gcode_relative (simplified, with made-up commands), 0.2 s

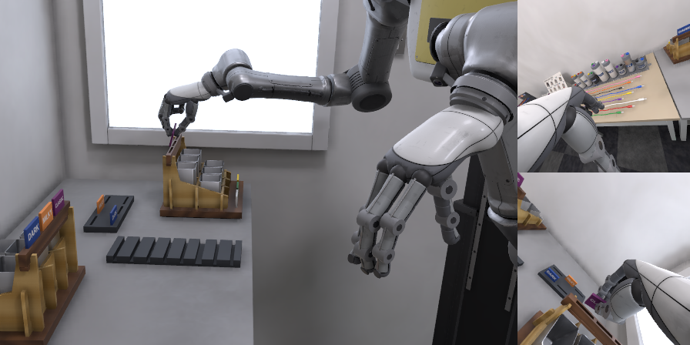R 314 -713 221, 13 -31 -94, 87 -41 26, 1, tips 17 41 134, 25 58 135, 7 57 135, -11 47 60. L 445 199 322, 0 0 -100, -100 0 0, 104, tips 9 10 133, 25 -112 135, 6 -113 135, -11 -113 131. Base. Camera 852 540 560, -51 -80 -31, -85 53 4

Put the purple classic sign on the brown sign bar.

T1 G91 G1 X1.4 Y-0.1 Z-7.1 A-0.8 B0.5 C0.5 S0.0
